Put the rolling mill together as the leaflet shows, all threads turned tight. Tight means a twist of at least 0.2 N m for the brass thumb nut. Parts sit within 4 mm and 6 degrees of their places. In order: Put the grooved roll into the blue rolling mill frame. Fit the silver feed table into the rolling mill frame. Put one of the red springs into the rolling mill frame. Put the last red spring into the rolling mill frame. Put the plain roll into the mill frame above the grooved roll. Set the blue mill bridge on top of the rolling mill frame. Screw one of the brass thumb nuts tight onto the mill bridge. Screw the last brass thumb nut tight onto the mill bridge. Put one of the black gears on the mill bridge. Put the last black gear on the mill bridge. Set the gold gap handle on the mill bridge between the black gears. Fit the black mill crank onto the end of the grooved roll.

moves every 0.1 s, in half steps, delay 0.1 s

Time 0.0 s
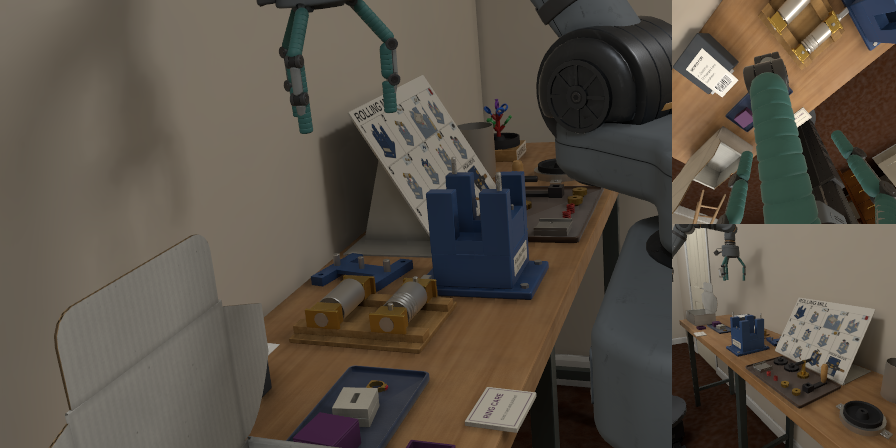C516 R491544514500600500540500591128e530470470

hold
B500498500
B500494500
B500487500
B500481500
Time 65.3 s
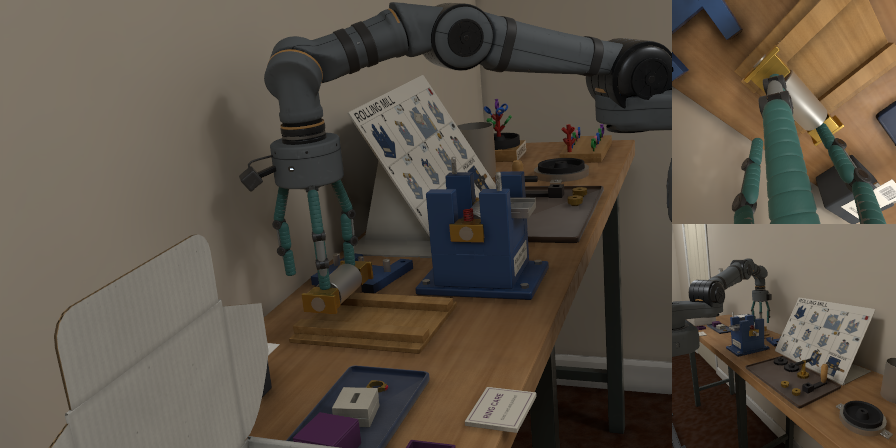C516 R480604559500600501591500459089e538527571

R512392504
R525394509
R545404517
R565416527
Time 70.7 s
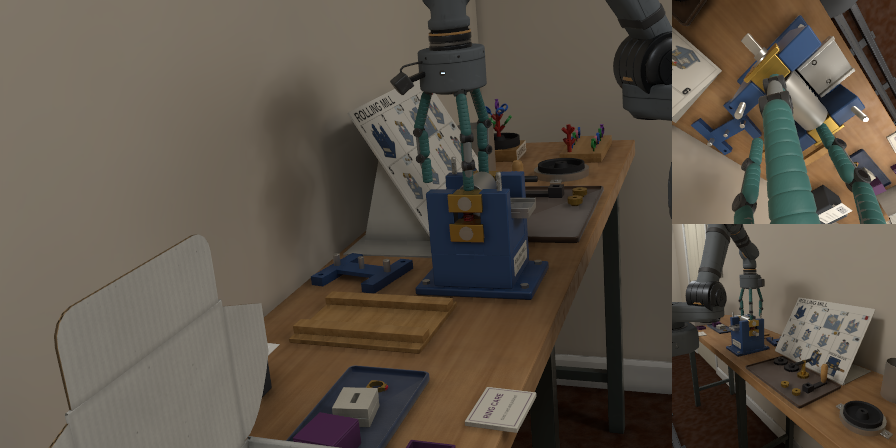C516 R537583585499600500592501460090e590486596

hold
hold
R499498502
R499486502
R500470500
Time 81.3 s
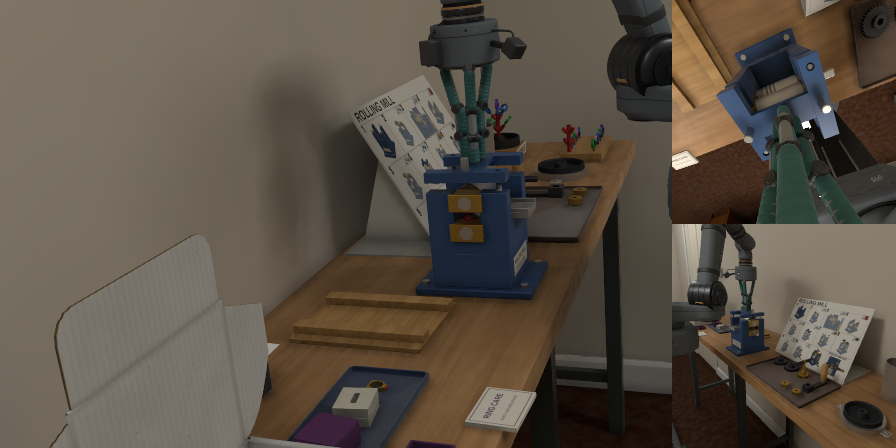C516 R543575582500600499506501600009e597482596

R501506498
R500506500
R500504500
R500504500
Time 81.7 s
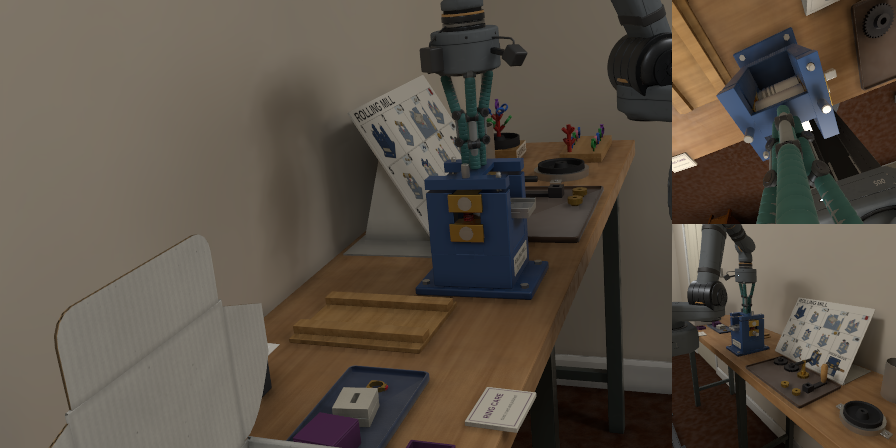C516 R543577582501600499506501600009e596483596

R503506499
R503502499
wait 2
R500494500
hold
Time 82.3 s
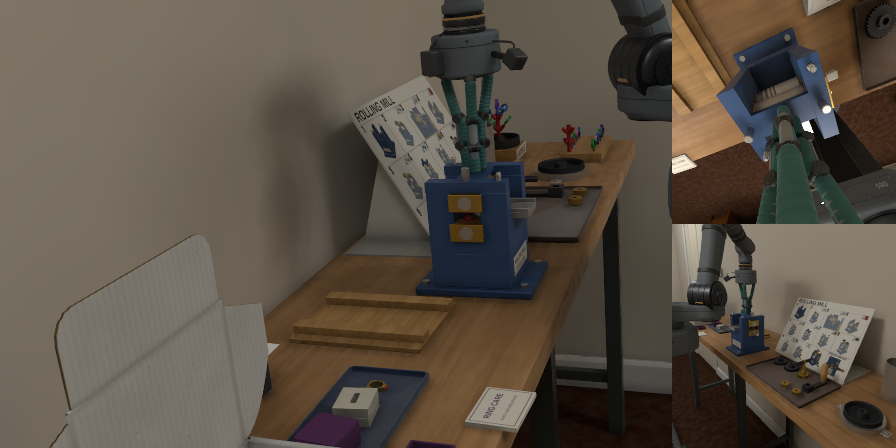C516 R543578582500600499506501600009e596483596

hold
hold
R500500500499500502528
hold
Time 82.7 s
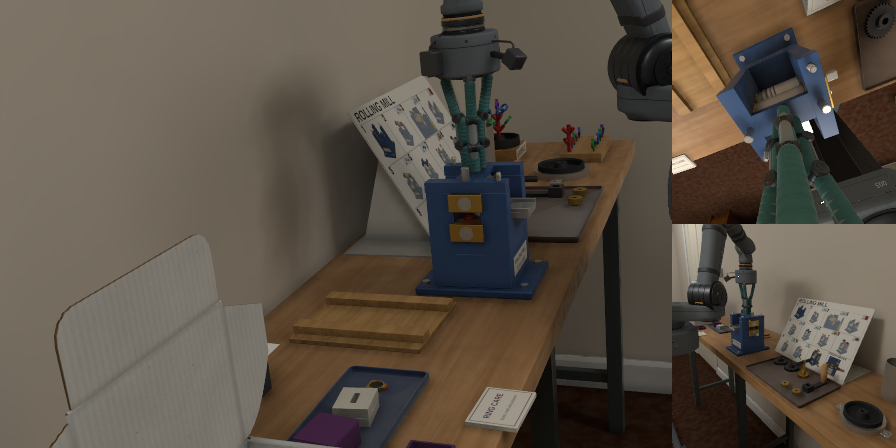C516 R542578582500600499506501600009e595483596

hold
hold
hold
hold
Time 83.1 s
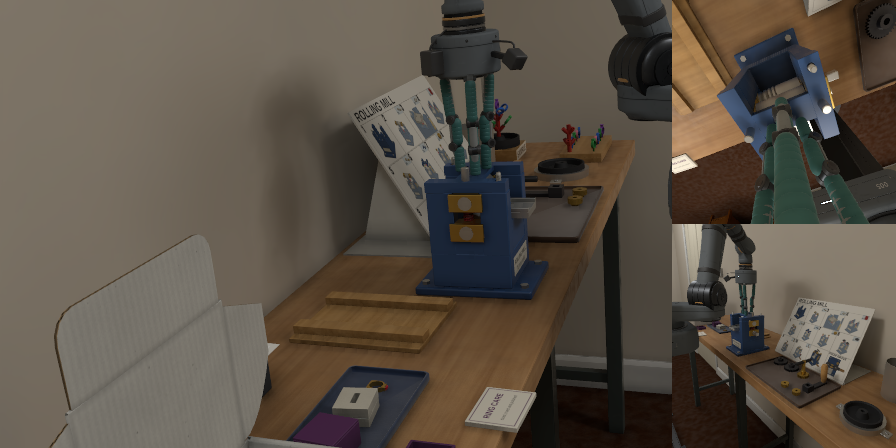C516 R542578582500600499506501600035e596483596

hold
R502488501501500498500
R503474499
R506454506
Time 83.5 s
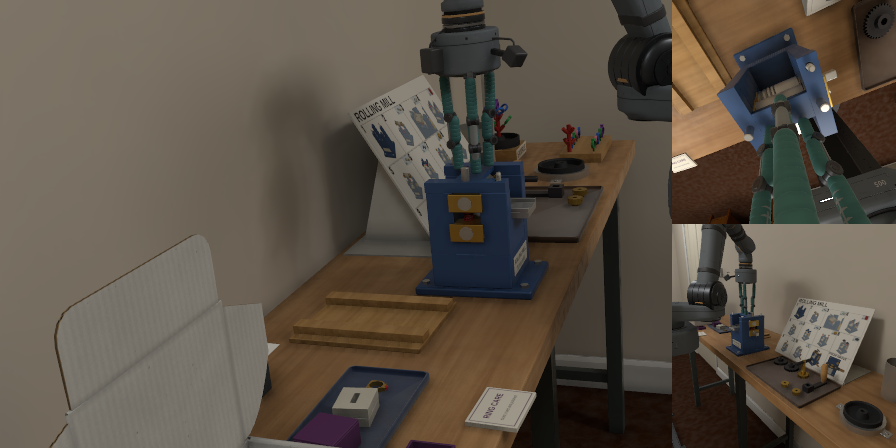C516 R543576582500600499506501600038e596483596

R513440518500498500500
R528462542500492500500
R546504567501488498500
R556530582501486498500
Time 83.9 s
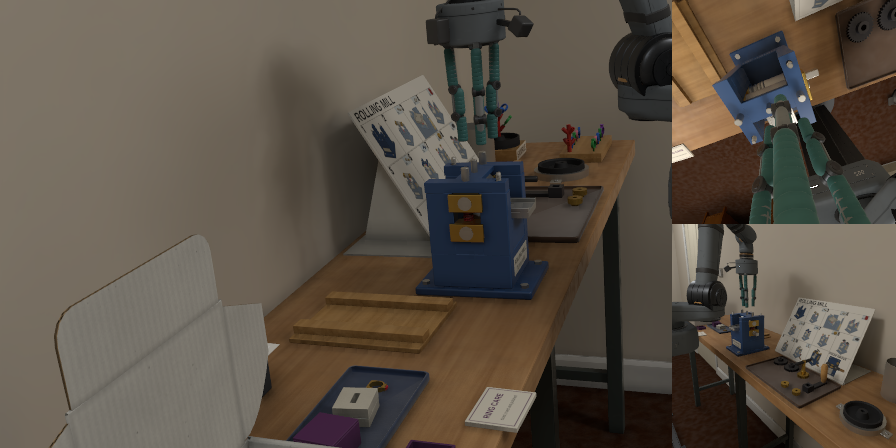C516 R547568588500600499502501600038e602481598

R559534585500486500500
R559534585500486500500
R557534585503486499500
R554534583503486499500
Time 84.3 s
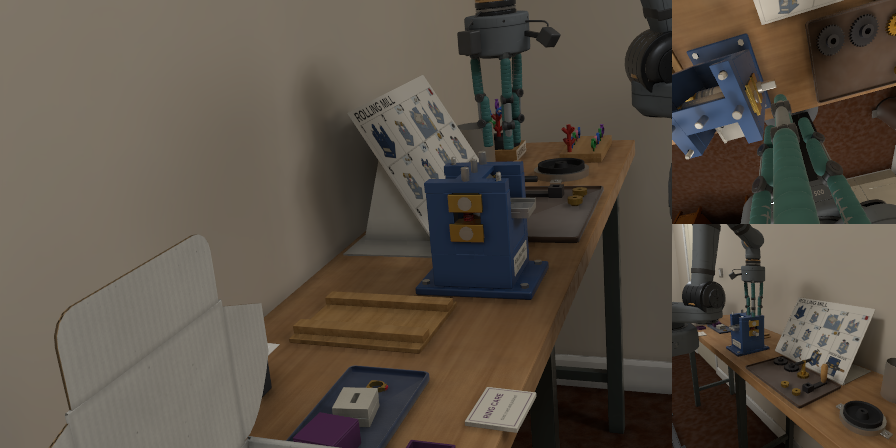C516 R560576607500600499491501600038e613480605

R556532582501486498500
R558532583500486500500
R555534584502486501500
R555534584503486499500
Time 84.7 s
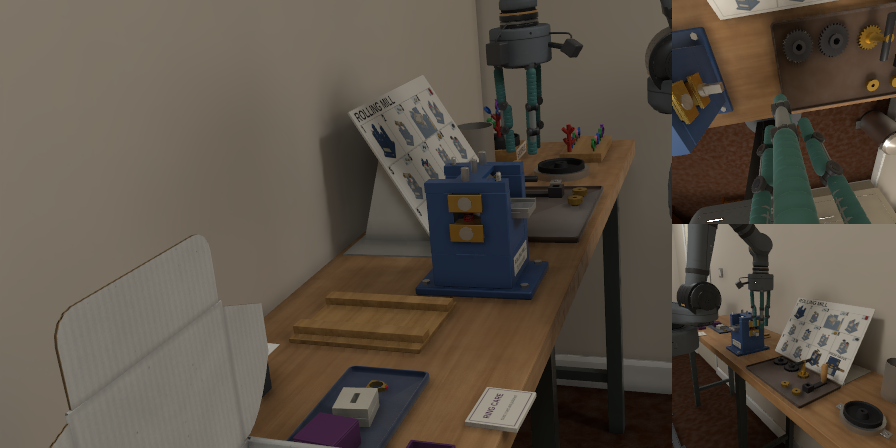C516 R572583625500600499480501598038e621480610

R555534584501486498500
R557532585502486501500
R557532585502486501500
R556532582503486499500
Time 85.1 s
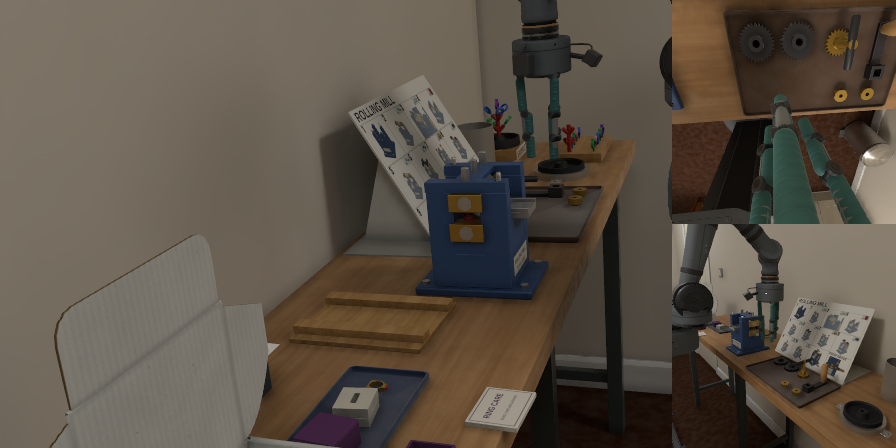C516 R585590644500600499470500595038e624481617

R555534584503486499500
R553542580503486499500
R551552575503488499500
R541564560502490501500
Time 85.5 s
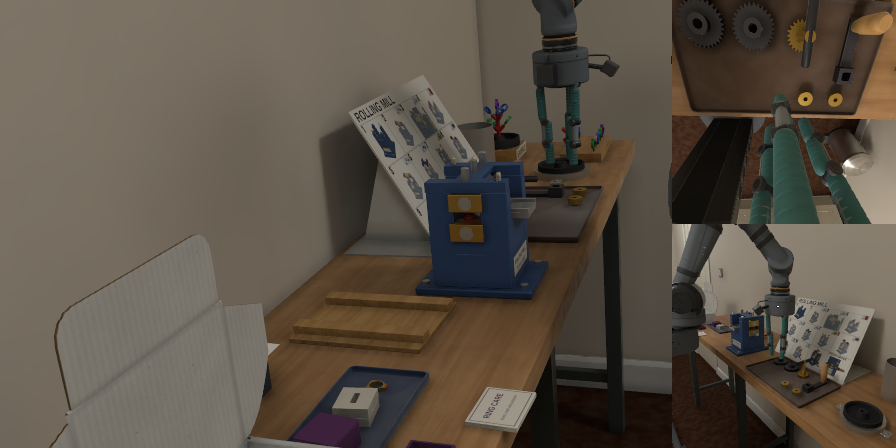C516 R597599661500600500460500592038e626485628

R526572541502492501500
R513566523
R504550509e487528529
R501528503e495518513
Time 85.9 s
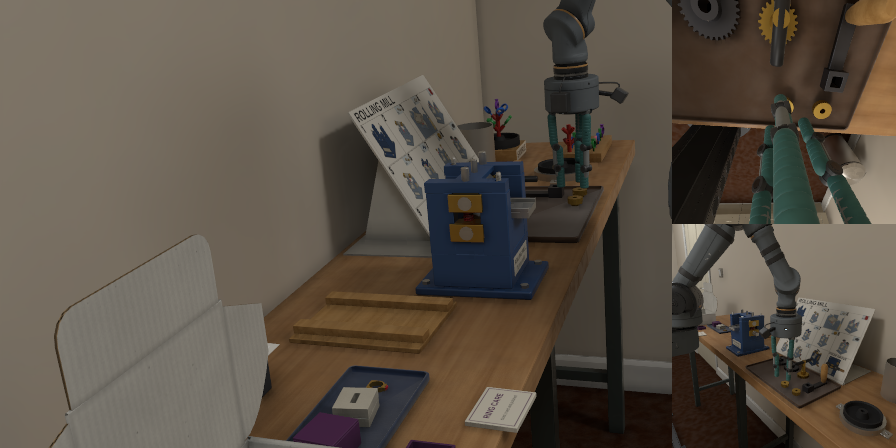C516 R602614669500600500456500590038e624492640

R500508500
hold
hold
R498508499498498499500
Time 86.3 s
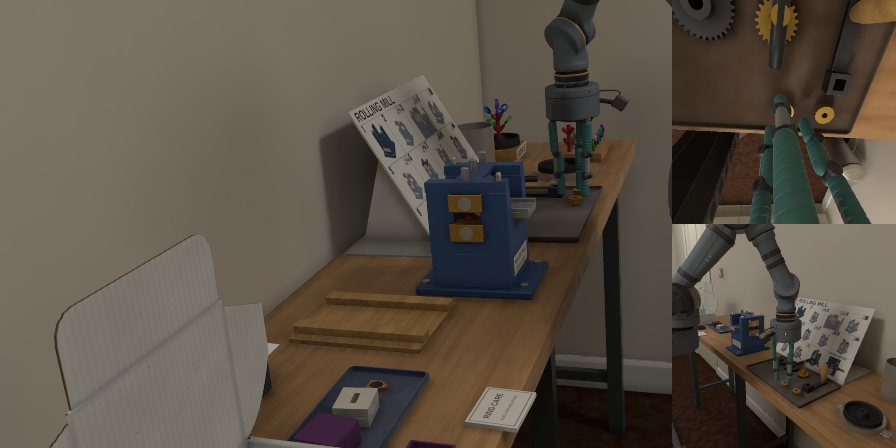C516 R602616669500600501456499590038e623494642

R498516499
R497522501
R498522499
R498516499
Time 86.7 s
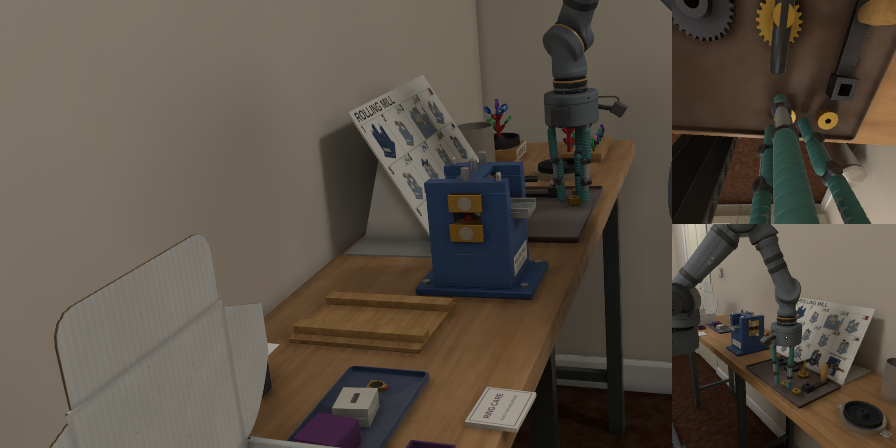C516 R602620669500600500455500589038e622496644

R501510498
R500504500
hold
R500500500
hold
R500500500500500500484
hold
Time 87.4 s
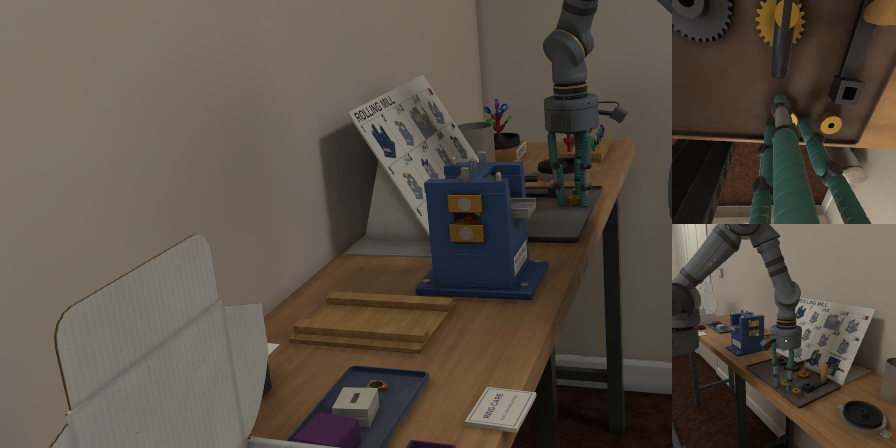C516 R602622669500600500455500589038e620497645

hold
hold
hold
hold
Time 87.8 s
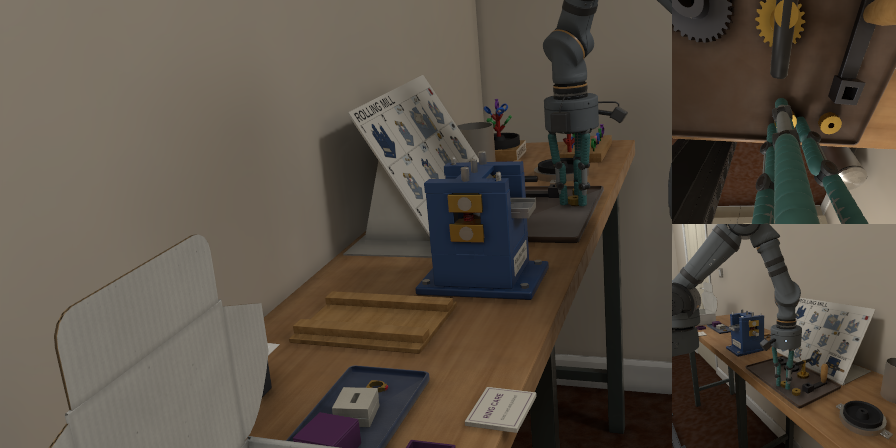C516 R602622669500600500455500589027e620497645

R500498500
R500482500500500500490
R500460500
R498434495500498500500
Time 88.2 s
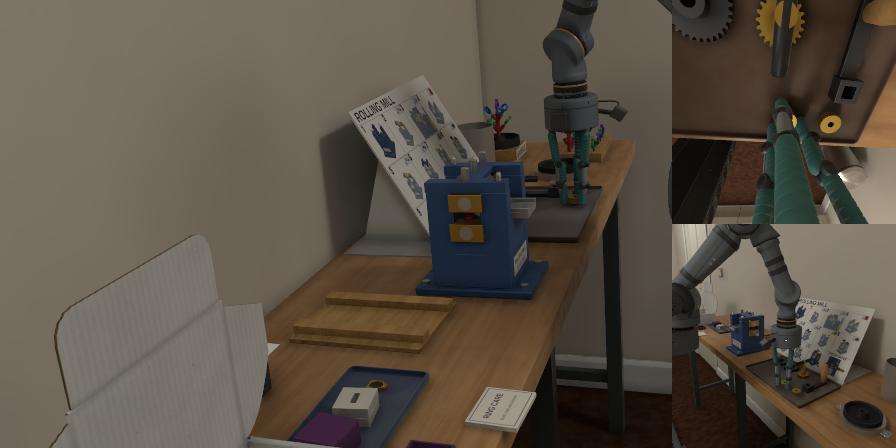C516 R602620669500600500455500589027e621496644

R493418487500496500500
R480422460498486499500
R465438434498474499500
R457450418501468498500
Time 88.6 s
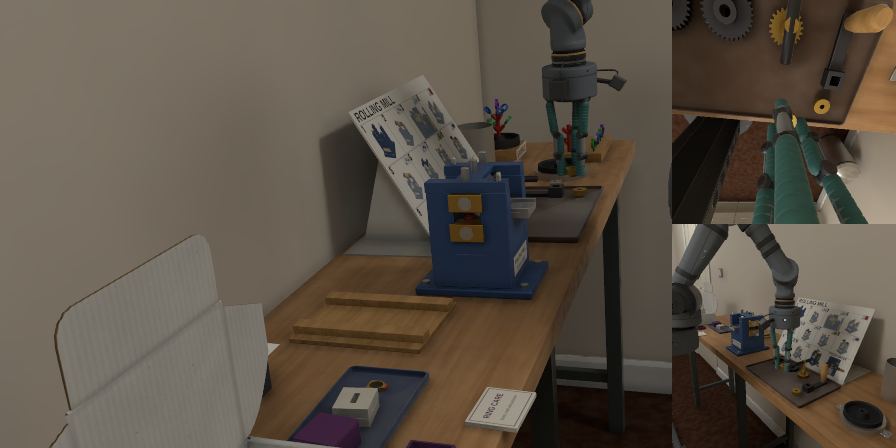C516 R600604665499600500451500587026e626488634

R455458410498466499500
R454462408498464499500
R453462409497464501500
R453462409497466501500
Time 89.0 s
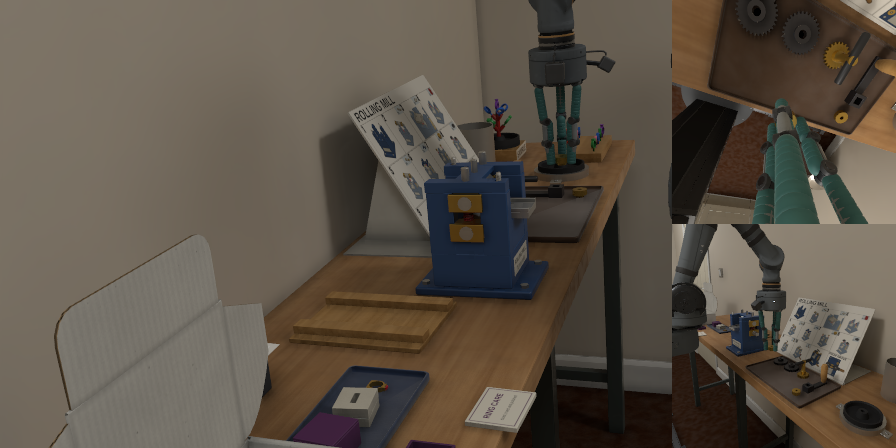C516 R590594647500600501431499572026e627482620

R456460409498466499500
R455460410498466499500
R453462409498466499500
R453462409496464498500
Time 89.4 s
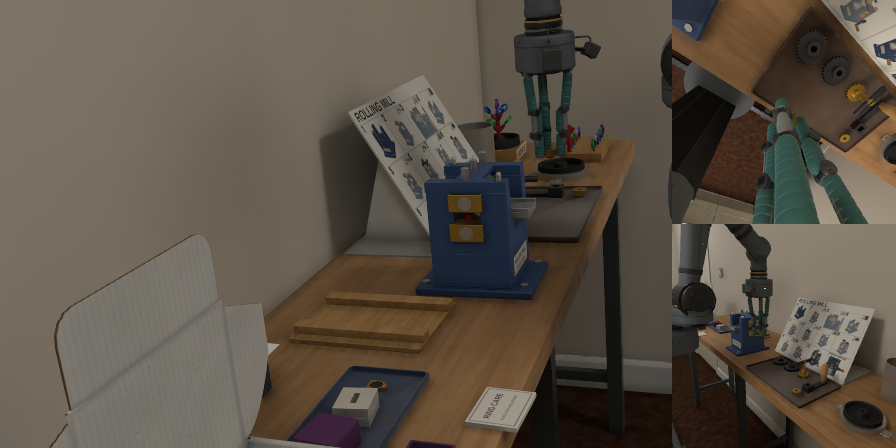C516 R581585627500600501414500552026e628480611

R453460409497464501500
R453460409497466501500
R455460410498466499500
R455462410498466499500
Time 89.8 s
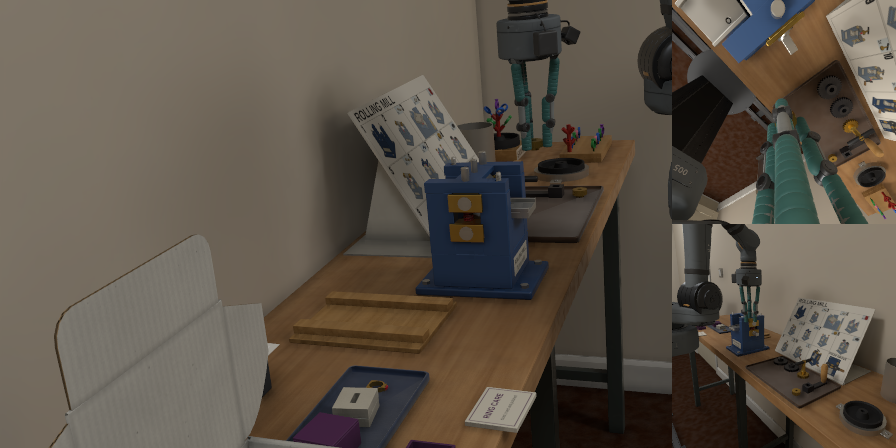C516 R570577608500600500404500528026e624480607

R455462410497466501500
R454462412497466501500
R455462410500466500500
R455466410500466500500
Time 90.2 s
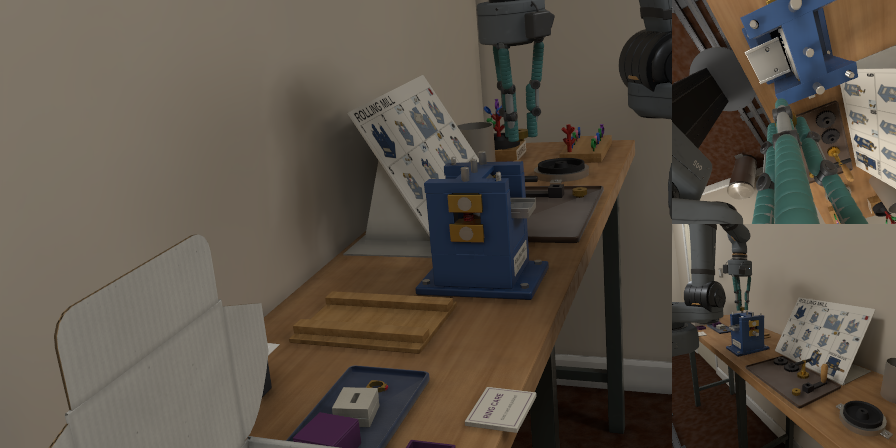C516 R560568588501600500400501501026e615480602

R455478410500466500500
R462510426497472501500
R472542447497478501500
R484550471499488502500
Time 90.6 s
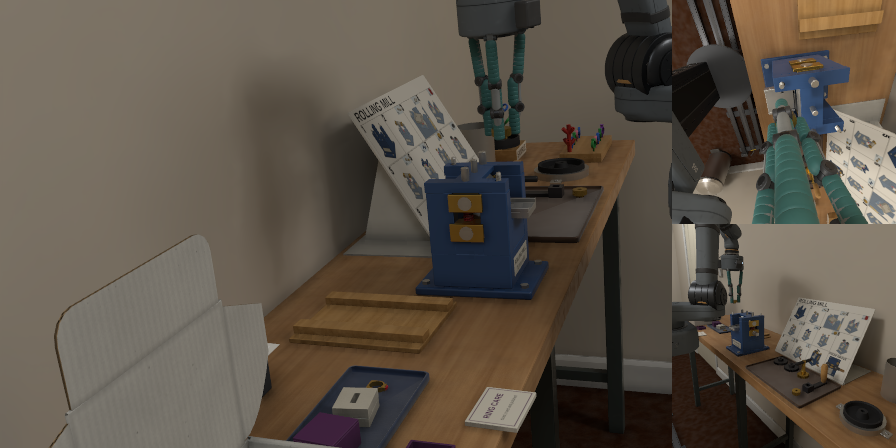C516 R551564569501600500403501477026e603481594

R494542490499496502500
R501524498
hold
hold
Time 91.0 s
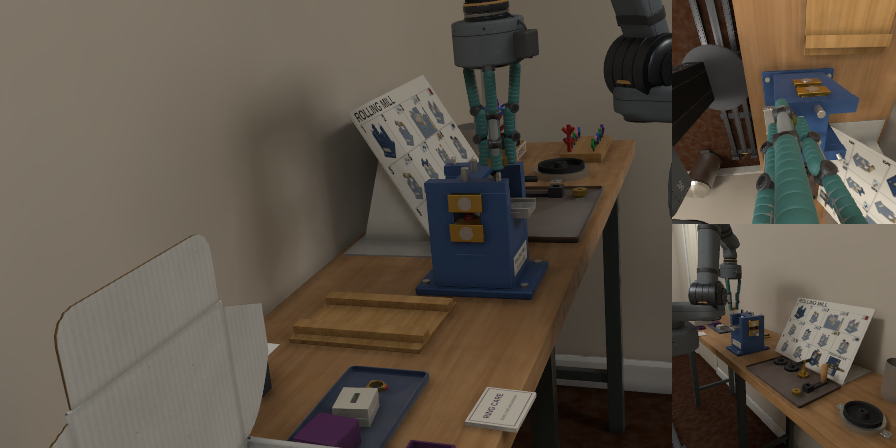C516 R549573565501600500404501471026e598482591

hold
hold
R499504502
R497508501499500502500
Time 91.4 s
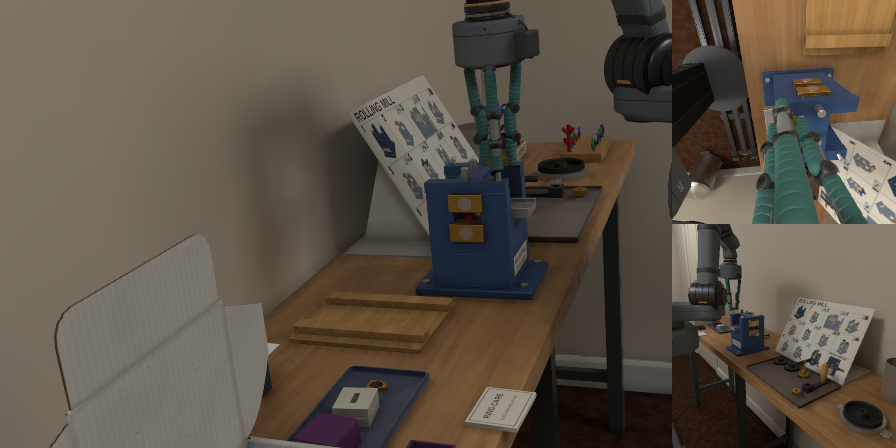C516 R549573565501600500404501471026e598482591

R497510501
R502510501
R502510501
R500510500
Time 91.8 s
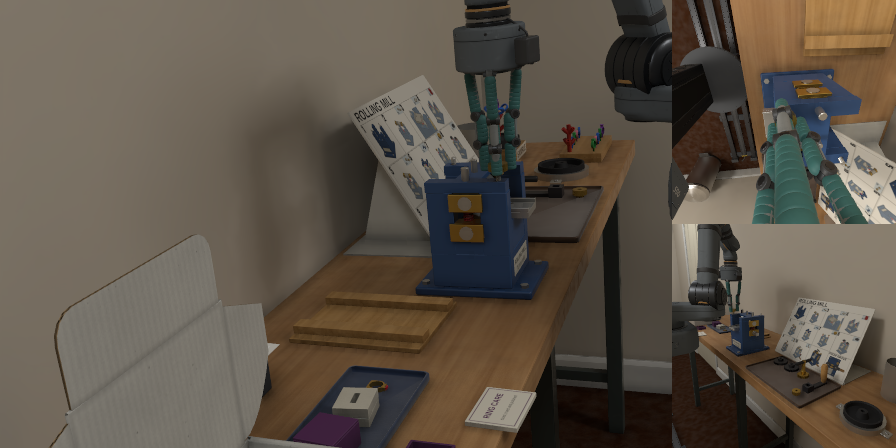C516 R549575565500600499404500471026e598482591

R498508499
R500508500
hold
R500500500
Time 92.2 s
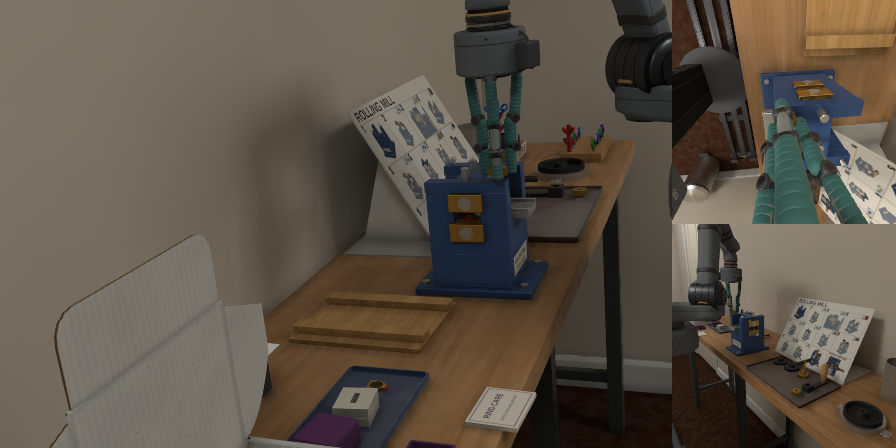C516 R549577566500600499404500471026e598482591

hold
hold
hold
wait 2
R498500499500546500500
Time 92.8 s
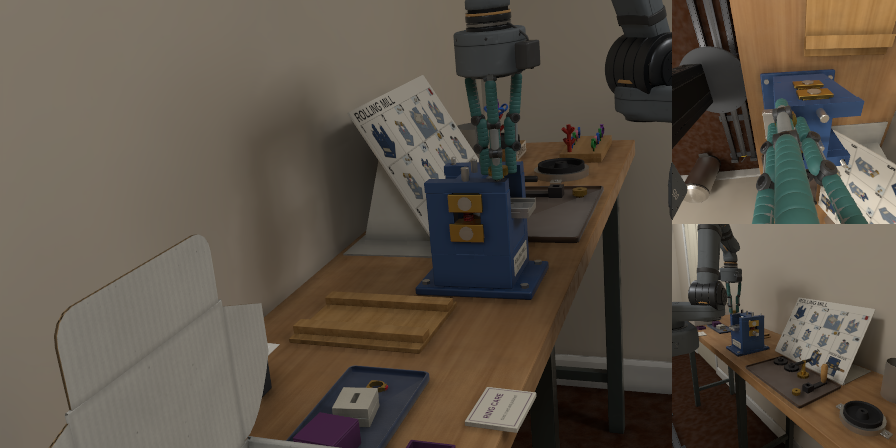C516 R549577566500600499404500471026e598482591

R498500499500592500500
R498500499500606500500
R498500499498608499500
R498500499498608499500
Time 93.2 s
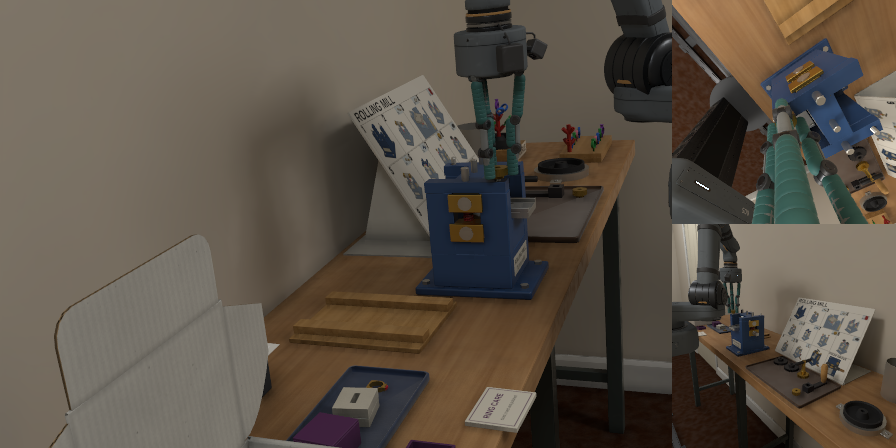C516 R549577566500600500406500535026e598482591

R498500499500608500500
R498500499500606500500
R498500499498608499500
R498500499500608500500
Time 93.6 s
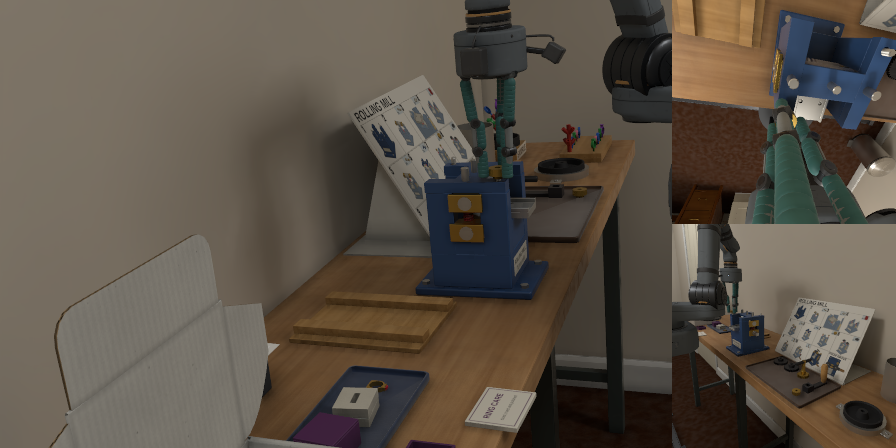C516 R549577566500600500461500592026e598482591

R498500499500608500500
R500500500498608499500
R500500500500608500500
R498500499500606500500
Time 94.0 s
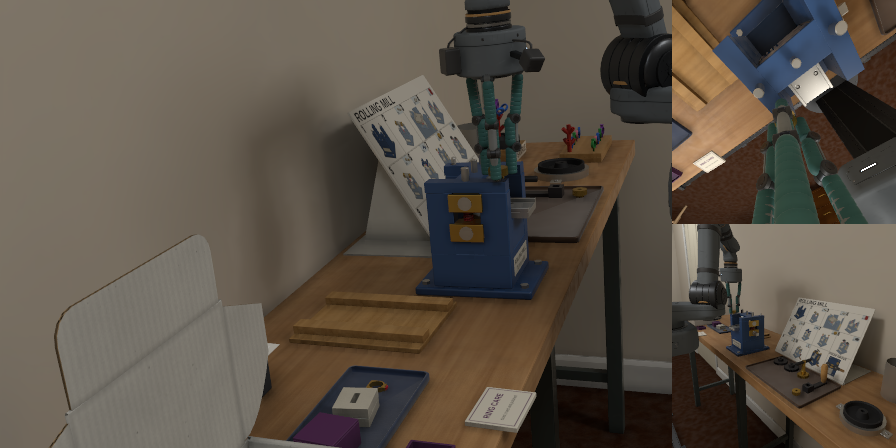C516 R549577566500600500541500591026e598482590

R498500499498608499500
R498500499500606500500
R500500500500606500500e500504504
R500500500500608500500
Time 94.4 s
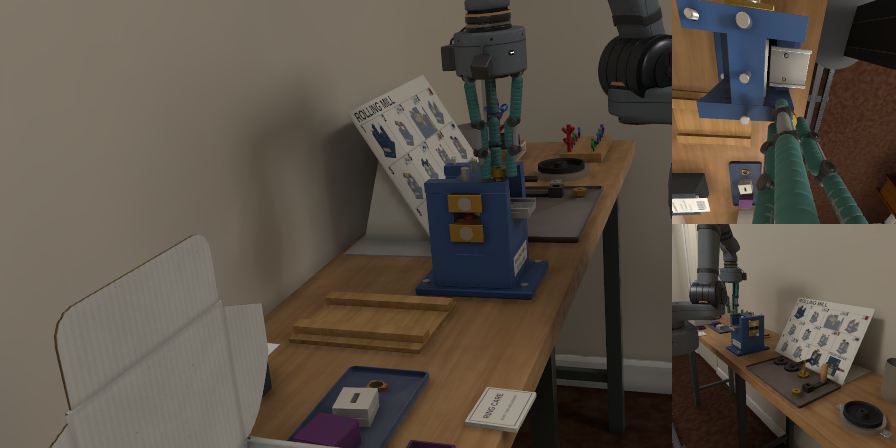C516 R549577566500600500594500533026e598481590

R500500500500608500500
R498500499498608499500
R498500499500606500500
R498500499500608500500
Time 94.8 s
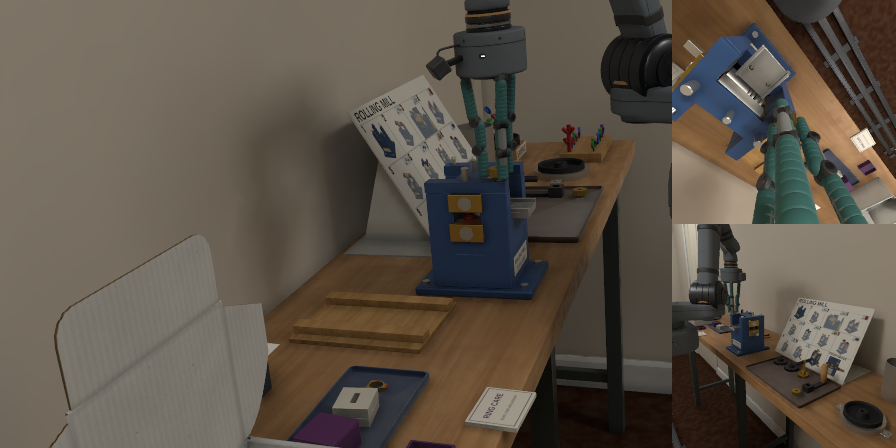C516 R549577566500600499589500454026e598482590

R498500499500602500500
R498500499500562500500
R498500499500522500500
hold
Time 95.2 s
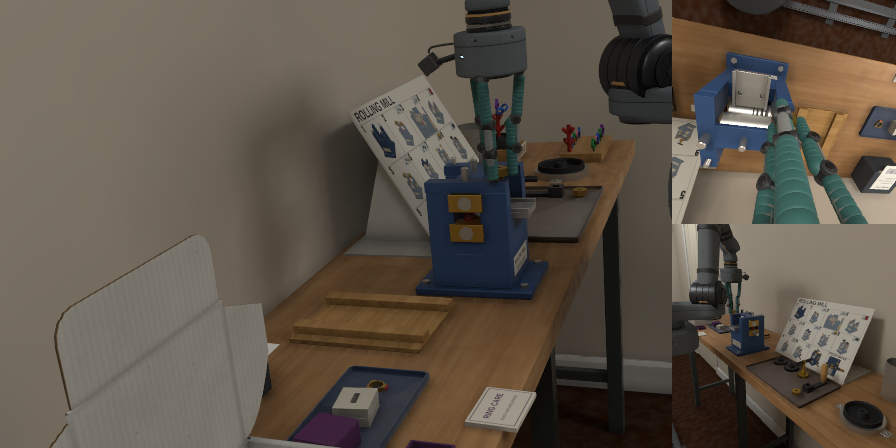C516 R549577566500600500548500413026e598481590

hold
R498500499500498500510
R498500499500498500509
hold
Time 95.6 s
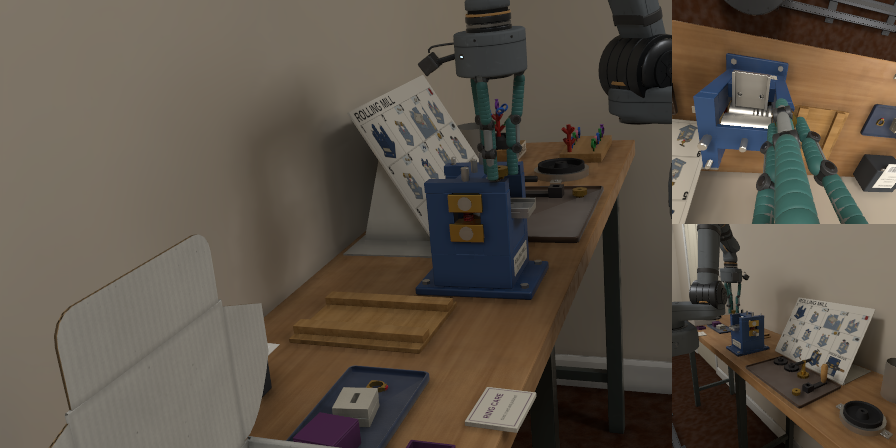C516 R549577566500600500548500412028e598481590

hold
R502500501500494500500
R502500501500458500500
R500500500500418500500
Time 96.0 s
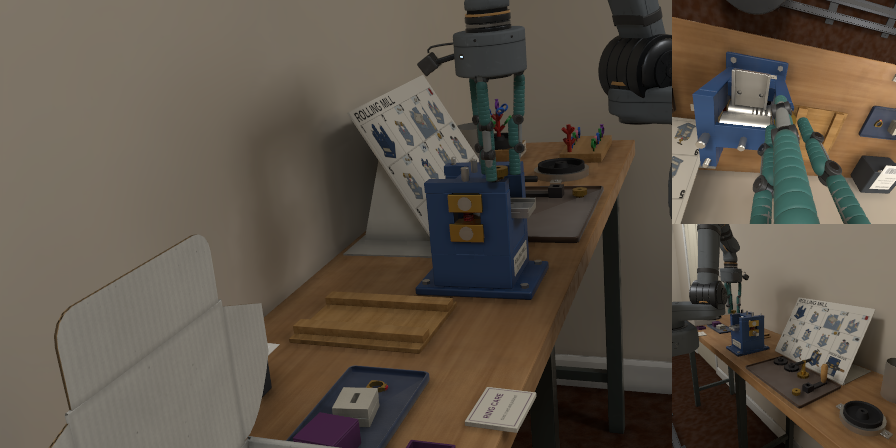C516 R549577565500600500553500416035e598481590

R500500500500400500500
R500500500500398500500
R500500500500396500500
R500500500500396500500
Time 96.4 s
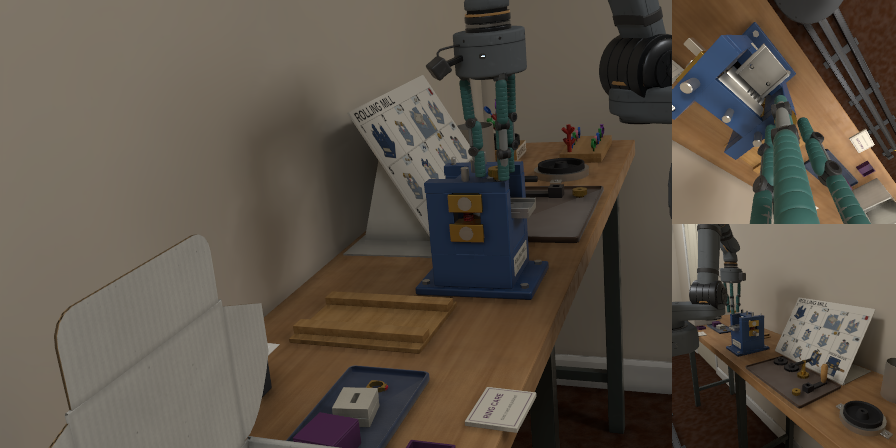C516 R549577565500600500596500474035e598481590

R500500500500396500500
R500500500500398500500
R500500500500398500500
R500500500500398500500
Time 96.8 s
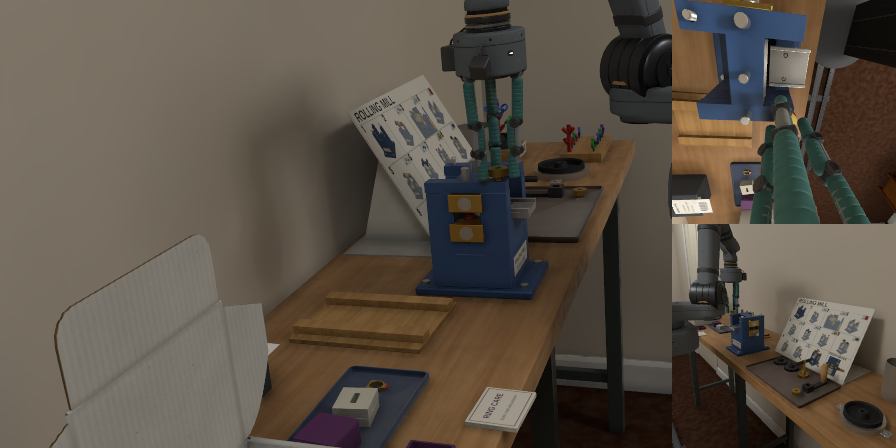C516 R549577565500600500587500550035e597482590

R500500500499398502500
R500500500499398502500
R500500500500396500500
R500500500501396498500
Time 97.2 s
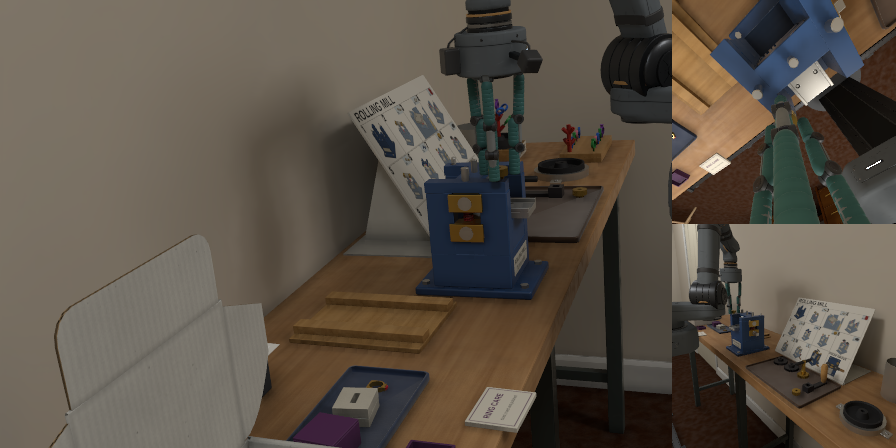C516 R549577565499600499527501596035e598482590

R500500500500398500500
R500500500500398500500
R500500500500398500500
R500500500500398500500
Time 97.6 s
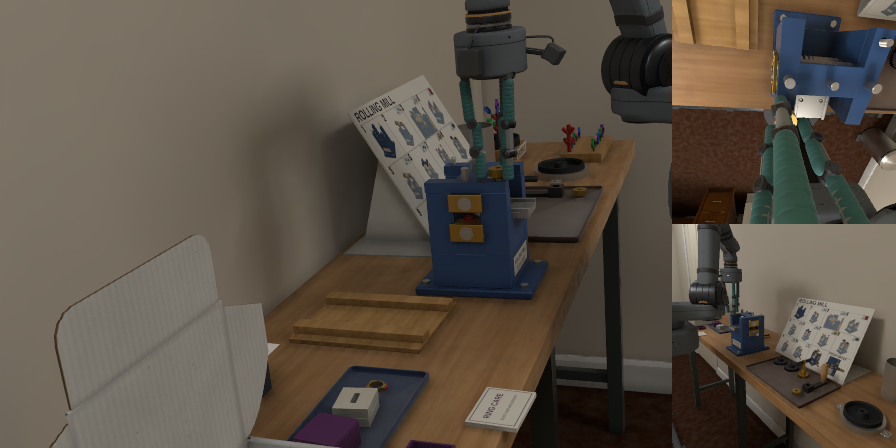C516 R549577565500600499451500587035e598482590

R500500500500398500500
R500500500500398500500
R500500500500398500500
R500500500500396500500
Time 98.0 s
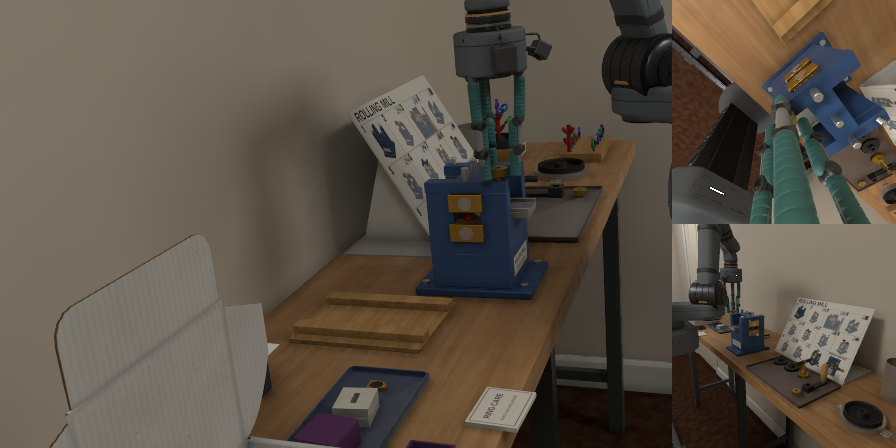C516 R549577565500600499404500528035e598482591

R500500500502396501500
R500500500502398501500
R500500500500398500500
R500500500500396500500
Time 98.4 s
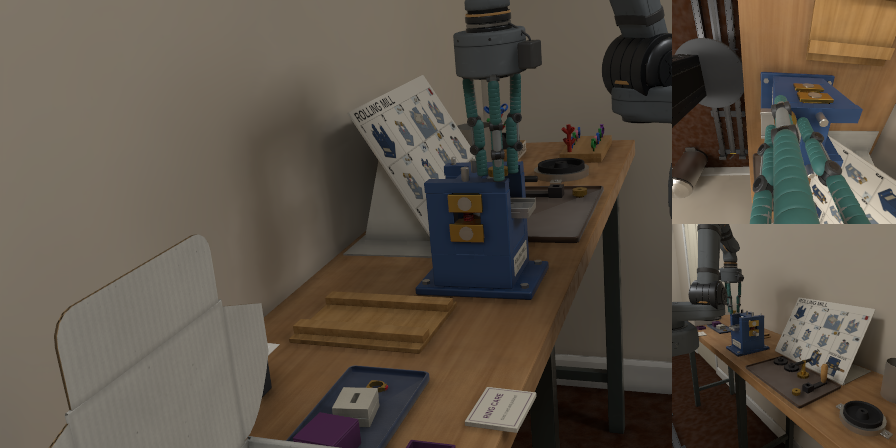C516 R549577565500600500412500452035e598482590

R500500500500398500500
R500500500500404500500
R500500500500442500500
R500500500500480500500
